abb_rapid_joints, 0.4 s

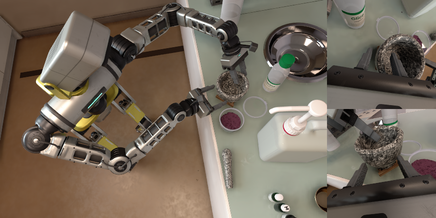R joints 54 -18 -72 71 -151 34 19, 423 346 70, 35 88 -33, 93 -37 -1, 77. L joints -3 76 19 102 -95 74 7, 455 459 92, 55 -17 -82, -7 -98 16, 46. Torso joints 330. Camera 586 -52 968, -32 22 -92, 77 62 -12
T_ROB_R: MoveAbsJ [54.3,-18.0,-71.7,71.3,-150.6,33.7,18.7], vmax, fine, tool0;
T_ROB_R: g_MoveTo 76.8;
T_ROB_L: MoveAbsJ [-2.7,75.8,18.9,102.3,-95.3,73.8,6.7], vmax, fine, tool0;
T_ROB_L: g_MoveTo 46.1;
Set_torso [329.9];

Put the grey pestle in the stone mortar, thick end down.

T_ROB_R: MoveAbsJ [52.7,-10.4,-70.5,85.0,-151.4,40.3,20.5], vmax, fine, tool0;
T_ROB_L: MoveAbsJ [2.0,77.9,19.1,104.0,-91.9,72.5,9.5], vmax, fine, tool0;
T_ROB_L: g_MoveTo 55.1;
